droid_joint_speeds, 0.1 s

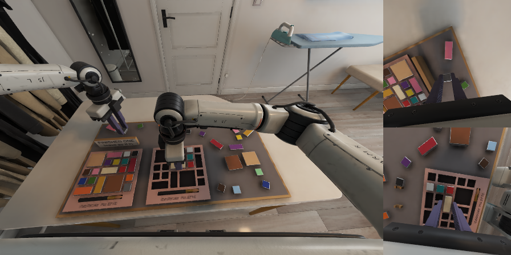R joints 74 5 -83 100 -105 98 -3, 357 49 855, 0 0 -100, -100 -9 0, 32. L joints 105 47 -122 86 -77 70 -67, 516 314 855, 0 0 -100, 98 -20 1, 24. Torso joints 339. Base. Head 0 50. Camera 147 0 1303, 64 0 -77, 0 -100 0

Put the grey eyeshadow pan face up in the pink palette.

[0.08, 0.44, 0.08, 0.19, 0.11, -0.01, -0.54, 0.72, 0.25, 0.03, 0.08, 0.28, 0.03, 0.27, 0.07, 0.86, 0.000, 0.000, 0.000, 0.00, 0.00, 0.00]
